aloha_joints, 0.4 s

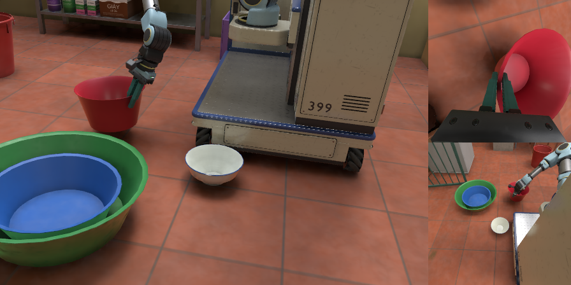R joints 107 77 55 134 49 -64 66, 373 -513 161, 10 -38 -92, -44 -84 31, 10. Torso joints 102. Camera 1549 -42 724, -86 -13 -49, -18 98 6
[1.869, 1.337, 0.965, 2.336, 0.860, -1.114, 1.144, 0.12, 0.102]

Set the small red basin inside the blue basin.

[1.816, 1.165, 1.146, 2.349, 1.107, -1.075, 1.001, 0.00, 0.102]
